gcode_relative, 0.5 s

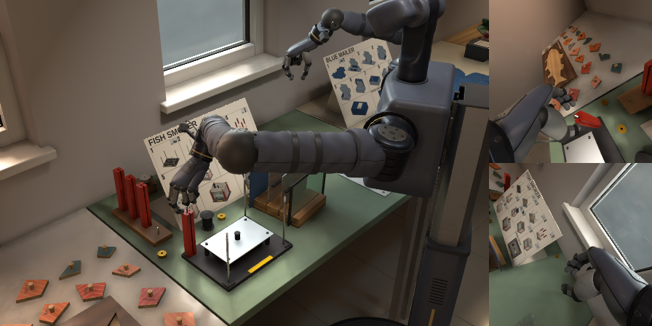R 440 -381 333, 1 0 -100, 98 17 0, 22, tips 15 28 125, 24 65 125, 6 66 126, -10 40 66, -22 39 60. L 565 244 192, -1 -2 -100, -39 -92 3, 35, tips 15 -22 124, 24 -72 125, 6 -72 125, -10 -40 66, -22 -39 59. Base. Camera -15 1307 1062, 31 -79 -53, -94 -35 -1

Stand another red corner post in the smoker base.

T2 G91 G1 X42.9 Y-21.9 Z22.1 A0.6 B-0.3 C-1.3 S40.2
T2 M100 (thumb) -0.1 2.9 0.0
T2 M100 (index) 0.0 -1.9 0.0
T2 M100 (middle) 0.1 -2.6 0.1
